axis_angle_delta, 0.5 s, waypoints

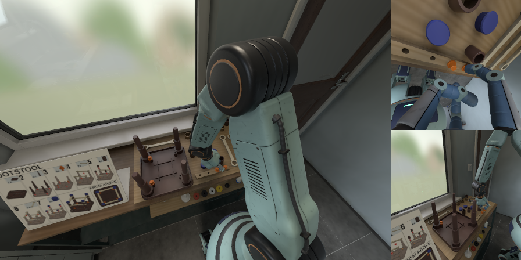R 324 -14 84, -1 -40 -92, -2 -92 40, 41, tips 0 29 102, 25 14 147, -24 14 146. Base. Camera 44 187 743, 63 -19 -75, -29 -96 0

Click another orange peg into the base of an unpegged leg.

position: -0.2 0.0 -0.9; rotation: 0.01 0.02 -1.00 5.5; gripper: 4.1; thumb: 0.0 0.0 0.0; index: -0.1 0.0 0.1; middle: 0.0 0.0 0.0
base: 0.0 0.0 0.0
